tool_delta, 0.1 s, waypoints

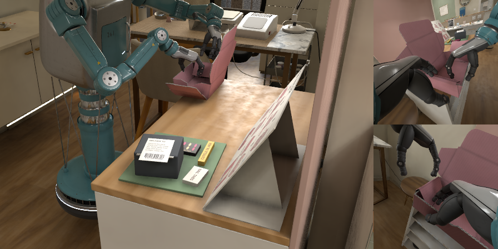R 29 620 1651, 18 93 31, 97 -12 -20, 39, tips 15 20 124, 21 74 125, 4 74 125. L 93 568 1722, -36 87 -34, -46 15 88, 70, tips 15 -4 124, 21 -89 125, 4 -90 125. Base. Camera 1486, 0 47 88, 100 -1 0

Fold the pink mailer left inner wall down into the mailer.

R500500501500500501501t500499500i500500500m500500500 L501507498501510481501t500500500i500499500m500500500 B500500500
